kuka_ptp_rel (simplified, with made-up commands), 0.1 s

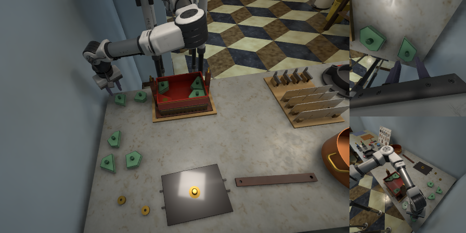R joints -8 96 100 115 84 72 -141, 511 -350 84, -11 -8 -99, 58 -81 0, 38. Torso joints 665. Base. Camera 1078 -57 623, -56 -2 -83, 9 99 -9

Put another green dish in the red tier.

PTP_REL {A1 0.28, A2 -0.78, A3 1.23, A4 -0.33, A5 1.14, A6 -0.78, A7 -0.01}
